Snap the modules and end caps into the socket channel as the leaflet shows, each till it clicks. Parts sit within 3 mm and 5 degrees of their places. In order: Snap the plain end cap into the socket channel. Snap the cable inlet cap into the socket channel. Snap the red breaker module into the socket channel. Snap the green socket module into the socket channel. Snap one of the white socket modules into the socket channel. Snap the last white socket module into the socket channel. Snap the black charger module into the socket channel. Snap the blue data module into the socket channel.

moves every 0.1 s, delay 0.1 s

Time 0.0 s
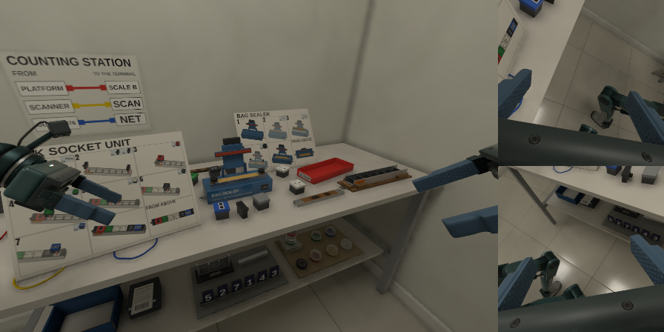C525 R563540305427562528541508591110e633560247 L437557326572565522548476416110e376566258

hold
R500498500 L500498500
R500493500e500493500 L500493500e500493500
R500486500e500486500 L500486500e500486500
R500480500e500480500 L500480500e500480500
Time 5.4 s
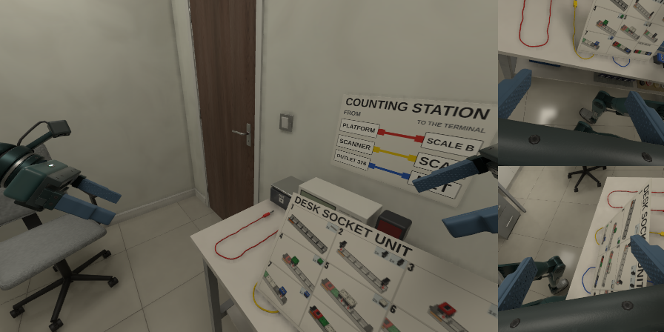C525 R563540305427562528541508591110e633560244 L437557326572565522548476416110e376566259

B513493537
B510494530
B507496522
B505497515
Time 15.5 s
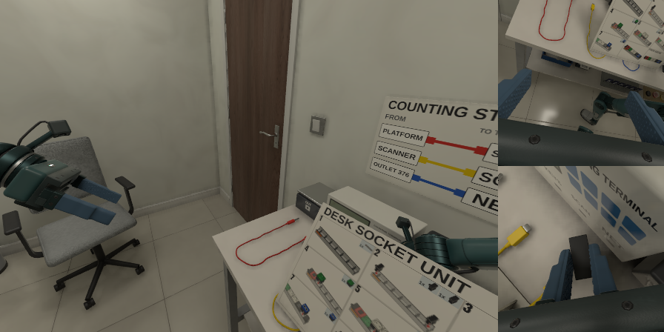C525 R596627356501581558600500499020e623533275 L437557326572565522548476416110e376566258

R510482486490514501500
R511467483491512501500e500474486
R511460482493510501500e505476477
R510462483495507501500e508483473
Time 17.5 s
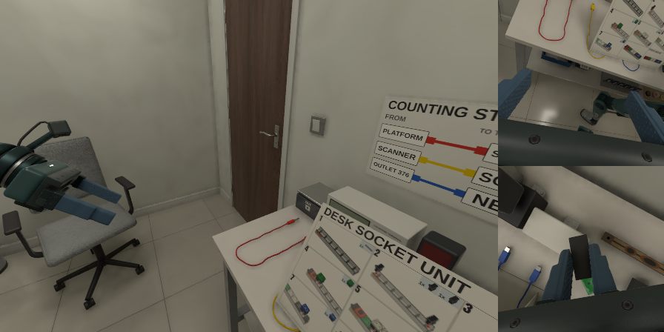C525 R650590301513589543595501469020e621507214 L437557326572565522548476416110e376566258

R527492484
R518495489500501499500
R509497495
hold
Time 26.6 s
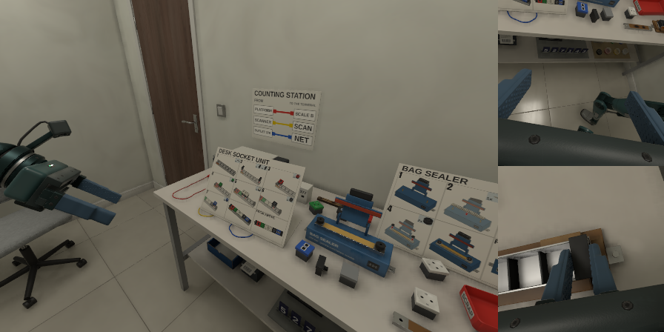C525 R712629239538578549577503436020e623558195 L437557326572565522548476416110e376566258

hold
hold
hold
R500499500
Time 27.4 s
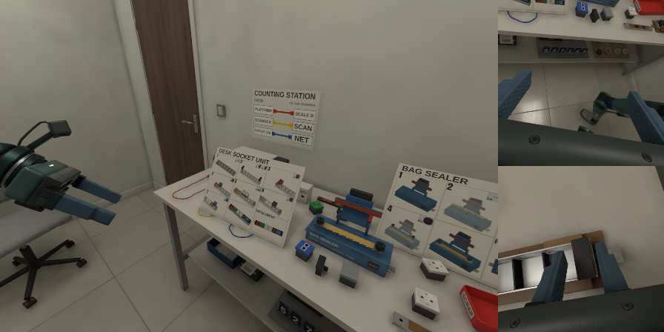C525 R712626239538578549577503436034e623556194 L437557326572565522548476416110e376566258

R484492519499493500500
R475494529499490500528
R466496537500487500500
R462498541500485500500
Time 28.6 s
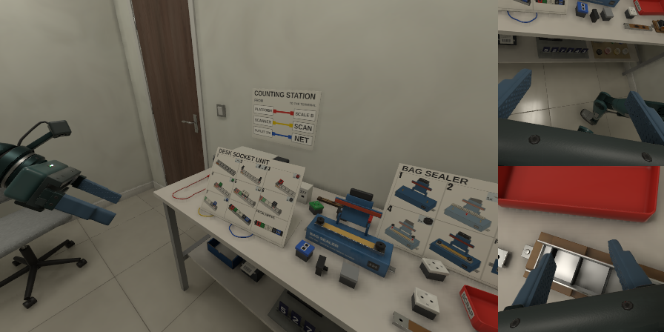C525 R667622281508578563599501486062e622544193 L437557326572565522548476416110e376566258

R452499535502485500500
R452499535502485500500
R453499535502486501500
R453499535502486501500
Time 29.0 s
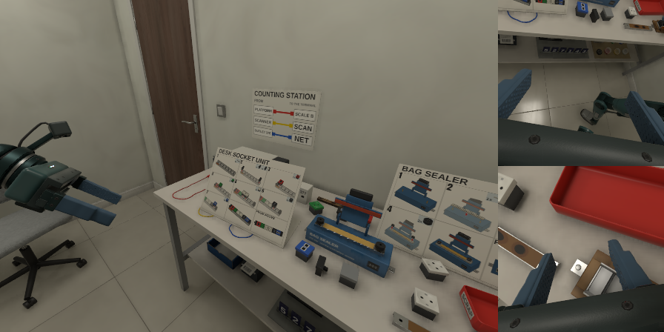C525 R647622295495576565600501507062e625543198 L437557326572565522548476416110e376566258

R453499536502485500500e511504523
R453499535502485500500e511505526
R453499535502486501500
R453499534502486501500
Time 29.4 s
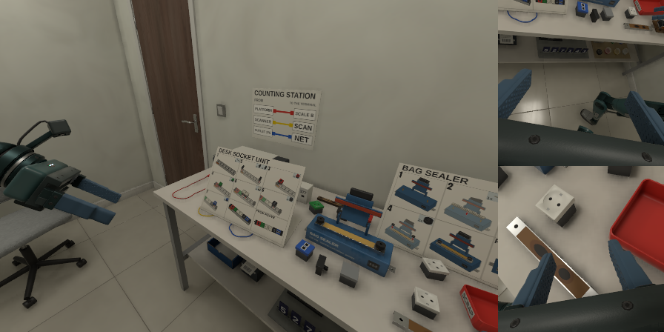C525 R627620310481574564596501528062e630543208 L437556326572565522548476416110e376566258

R453499534502485501500
R452499534502485501500
R452499534502486501500
R453500533501486501500
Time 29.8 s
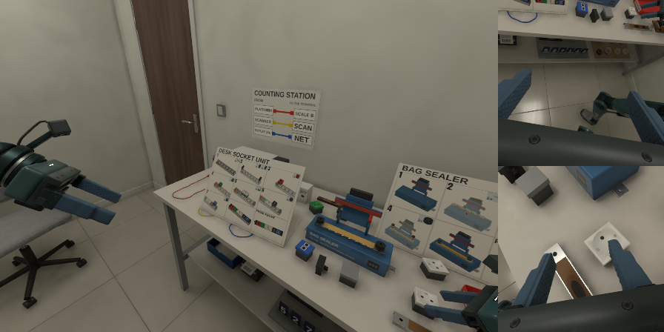C525 R607620324467572560588501548062e634544223 L437556326572565522548476416110e376566258

R453499534501486501500
R453500534502485501500
R453500534502485501500
R454501534502486501500
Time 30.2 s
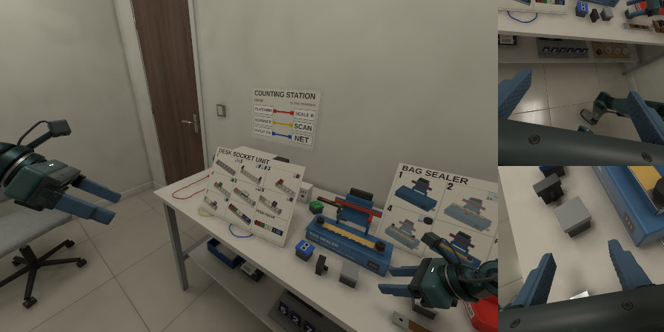C525 R587620338454571553576501565062e635548242 L437557326572565522548476416110e376566258

R455501533501487501500e488507550
R455502533501487501500e484506550
R458501531502487501500
R464502526501488501500
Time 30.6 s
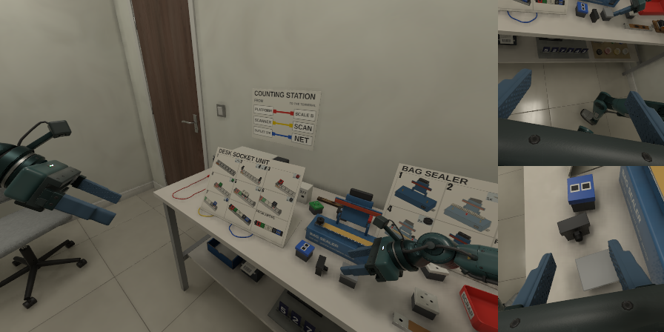C525 R568621352443569544561500579062e630552264 L437557326572565522548476416110e376566258

R474501520501492501500
R483501513500495500500
R492501506500498500500
hold
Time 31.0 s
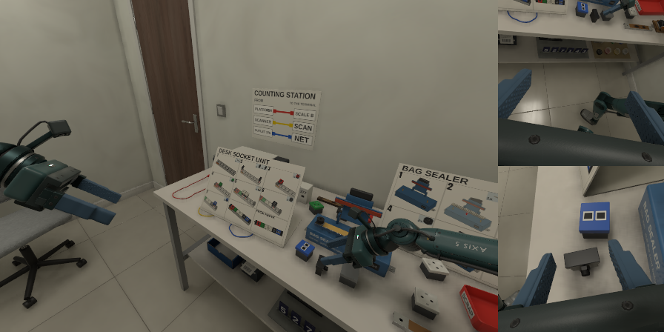C525 R558621360438568538552500585062e623555276 L437557326572565522548476416110e376566258

hold
hold
R497505500
R494511500
R493516500
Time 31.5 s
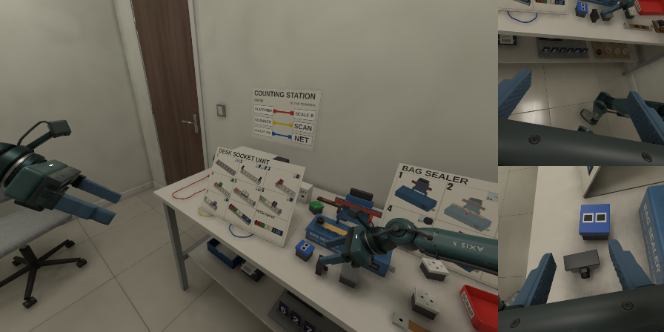C525 R557621360438568538552500585062e623555277 L437557326572565522548476416110e376566258

R494517500
R496515500
R498512500
hold
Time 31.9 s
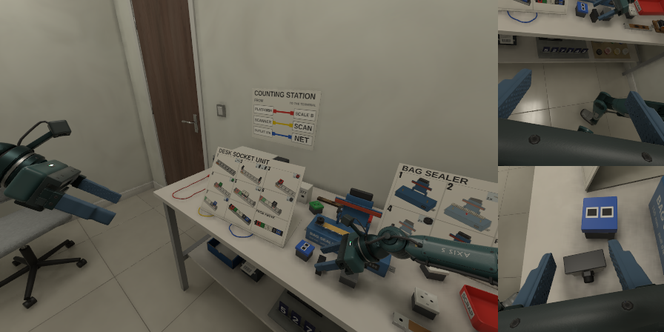C525 R555628360438568538552500585062e621558279 L437557326572565522548476416110e376566258

R500502500
hold
R500500500500500500494
R500501500
hold
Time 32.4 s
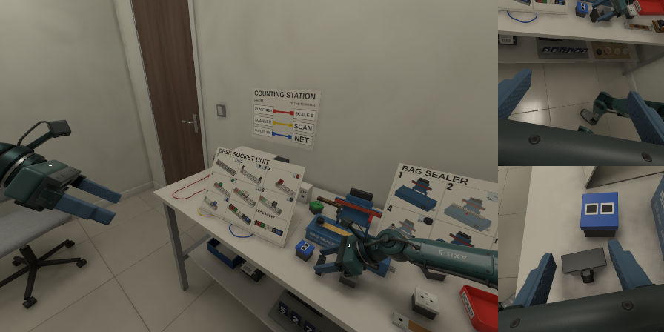C525 R555630360438568538552500585062e620559279 L437557326572565522548476416110e376566258

R500500500500499500494
hold
R500500500500500500494
hold
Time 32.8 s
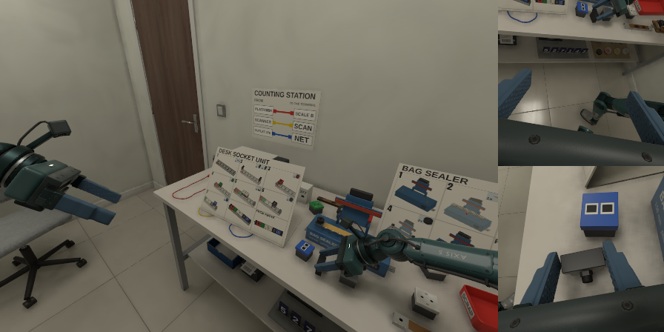C525 R555630360437568538552500586050e620560279 L437557326572565522548476416110e376566258

hold
hold
R500500500500500500494
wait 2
R501492500500501500500
R503483499500504500500
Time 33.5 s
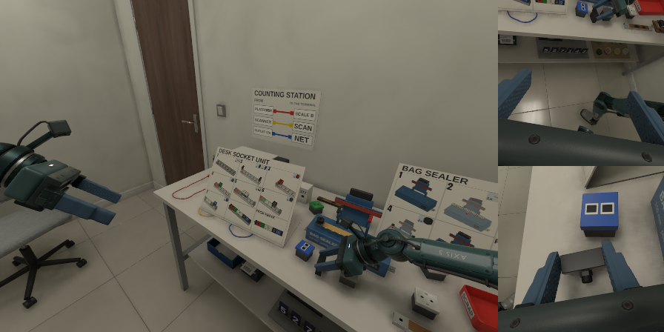C525 R555630360437568538552500585048e620559279 L437557326572565522548476416110e376566258

R507474498501509500500
R511470496501514500500
R514471494500517500500
R516475493500518501500
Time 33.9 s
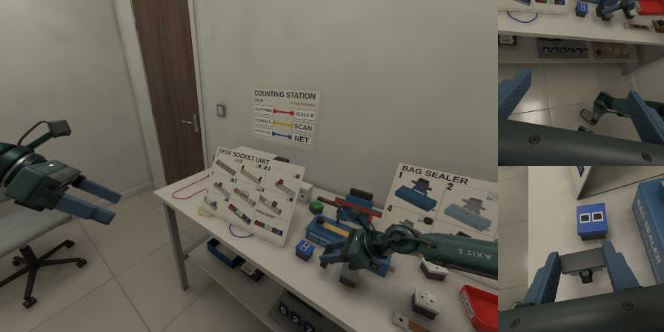C525 R558619359444568548564499576048e624553275 L437557326572565522548476416110e376566258

R517480492500519501500
R517484492500520501500
R518487491500520500500
R520489491500520500500
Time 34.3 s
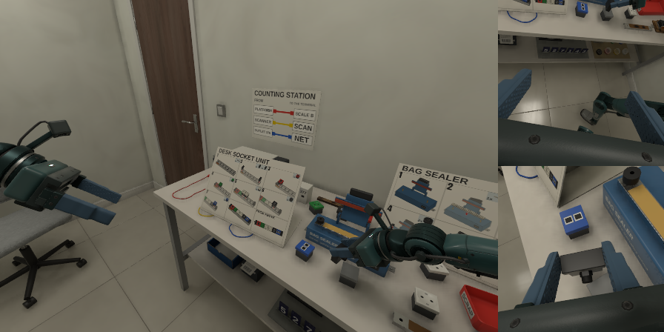C525 R565611355459568561583500556048e629547266 L437557326572565522548476416110e376566258

R521491490499520500500
R522493490499520500500
R523496489500520500500
R524499488499520500500
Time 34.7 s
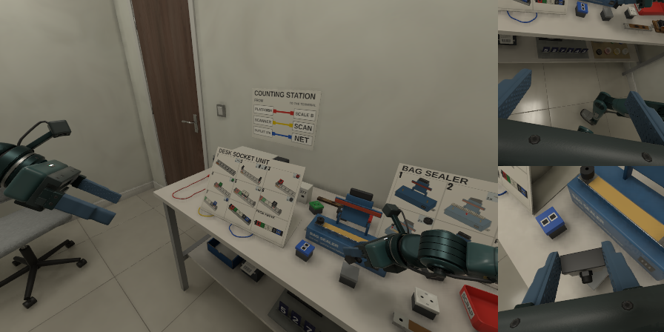C525 R574608351478568570595500530048e632548258 L437557326572565522548476416110e376566258

R524501487499519500500
R524503485499519500500
R525503485499520500500
R525504485498520500500
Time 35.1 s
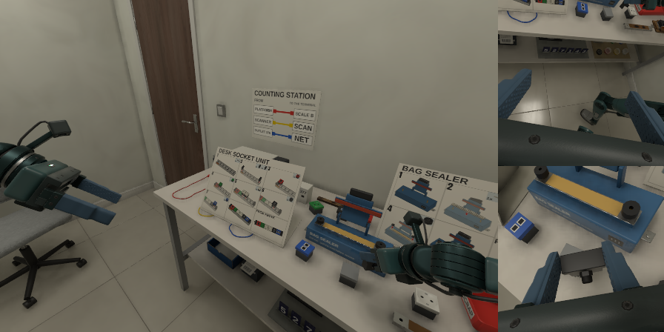C525 R584608345498569572600500503048e633549252 L437557326572565522548476416110e376566258

R525504484498520500500
R524504484499519500500
R523503484499519500500
R524503484499519500500
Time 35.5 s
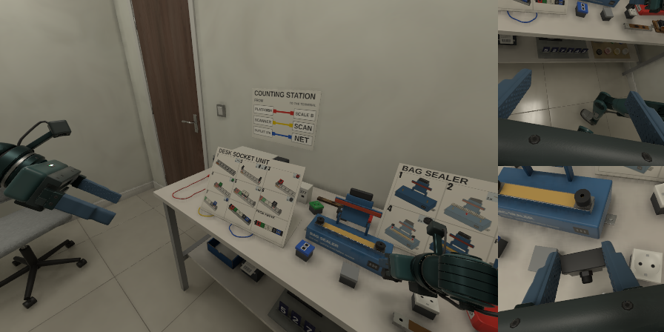C525 R595610338518570569597501474048e634549249 L437557326572565522548476416110e376566258

R523501484500520499500
R522500484500520499500
R522500484500520500500
R523500483500519500500
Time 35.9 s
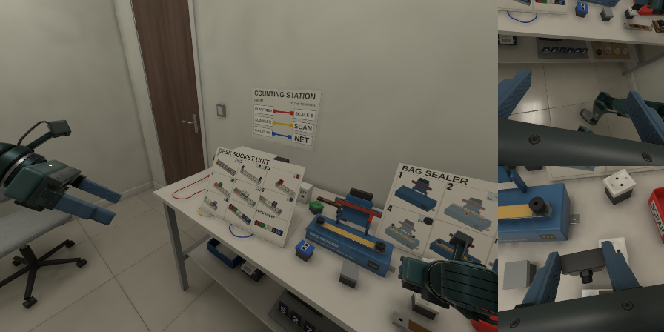C525 R604610331537571561585500448048e634549247 L437557326572565522548476416110e376566258

R522500483500519500500
R522500483500520500500
R522500483500520500500
R522500482500519499500
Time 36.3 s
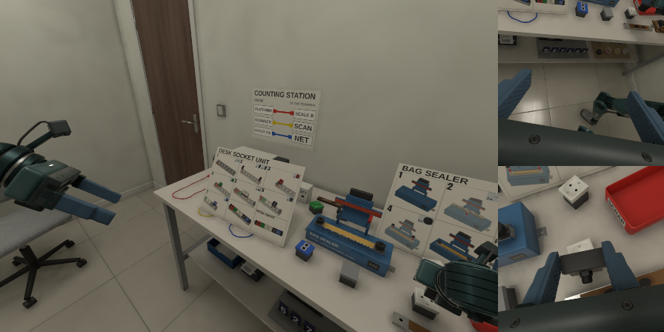C525 R614610324552571548567501426048e635549246 L437557326572565522548476416110e376566258

R522500482500519499500
R521501482500520499500
R521502481500520500500
R521502481500519499500
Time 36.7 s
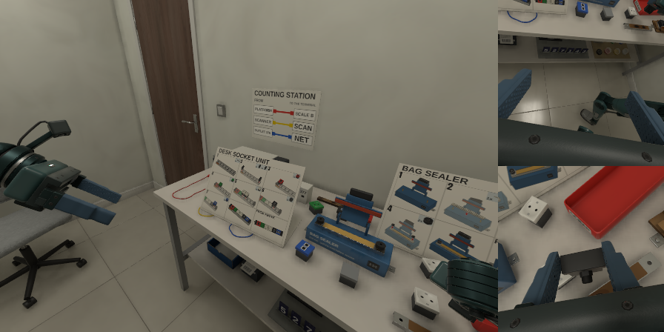C525 R623611317564570532544500410048e635549245 L437557326572565522548476416110e376566258

R521502481500519499500
R520502481500520499500
R521502481500520500500
R521502481500519500500
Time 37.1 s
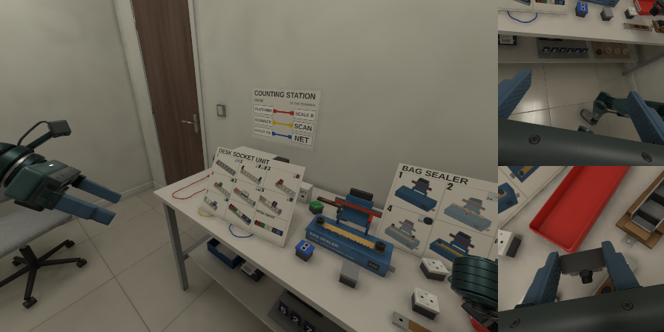C525 R631612309571570512517500401048e635549245 L437557326572565522548476416110e376566258

R520502480500519499500
R519502480500520499500
R519502481500520499500
R520502481500519499500
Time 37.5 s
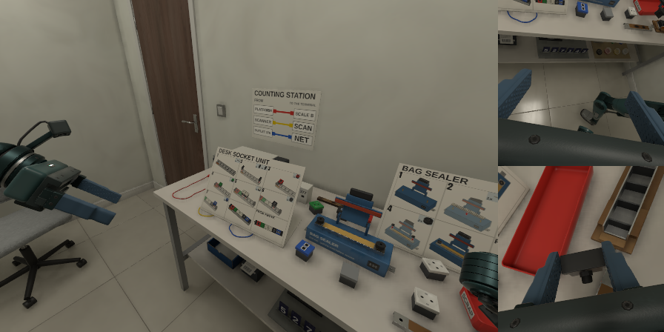C525 R640612300572569492489500401048e635548243 L437557326572565522548476416110e376566258

R519502481500519499500
R518502480500520499500
R518502481500520500500
R518503481499519500500
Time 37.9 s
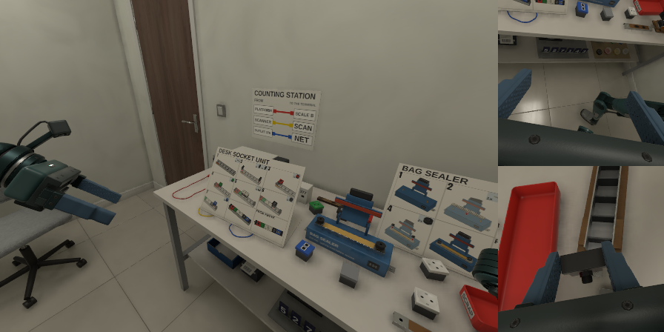C525 R648614292567569472461500408048e635548242 L437557326572565522548476416110e376566258

R516503483499517499500
R514503485500515499500
R510502489500511500500
R506502492500507500500
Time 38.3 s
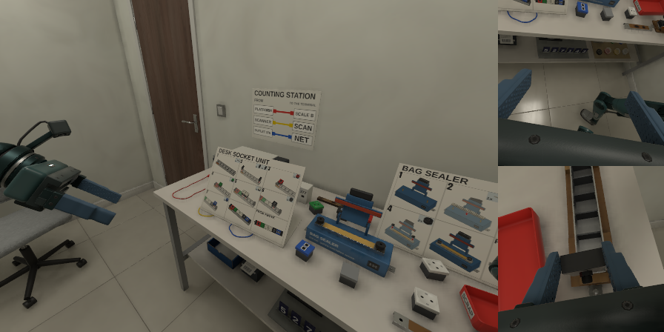C525 R654615286559568456440500420048e635548242 L437557326572565522548476416110e376566258

R503501496500504500500
hold
R500500501500500500500
hold
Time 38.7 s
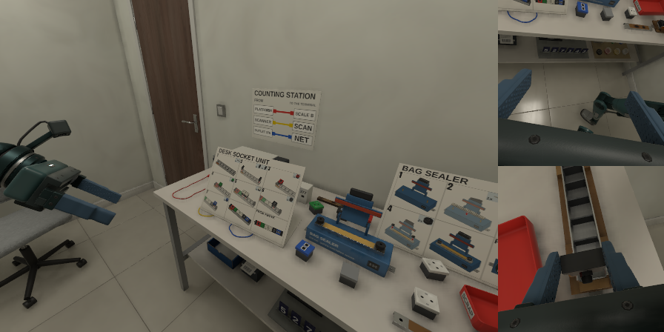C525 R655615284556568453436500423048e635548242 L437557326572565522548476416110e376566258

R500501500
R499506497501501501500
R498511496
R498514497
